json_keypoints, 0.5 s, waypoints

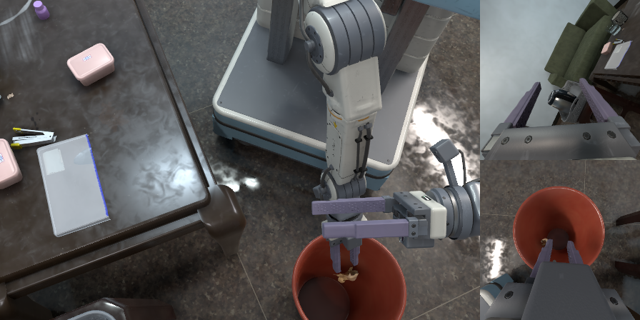R 675 192 390, 33 31 -89, 69 -72 0, 30. L 739 93 805, 40 -92 -4, -53 -20 -82, 80. Camera 939 49 1380, -37 -14 -92, -37 93 1
{"right": {"points": [635.8, 154.9, 496.9, 657.6, 210.2, 389.8, 692.0, 174.2, 389.7]}, "left": {"points": [691.5, 202.8, 810.1, 712.7, 83.1, 763.9, 766.2, 102.7, 846.1]}}

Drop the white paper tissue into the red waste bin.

{"right": {"points": [627.8, 146.9, 531.6, 635.9, 216.7, 424.4, 697.8, 151.6, 424.4]}}
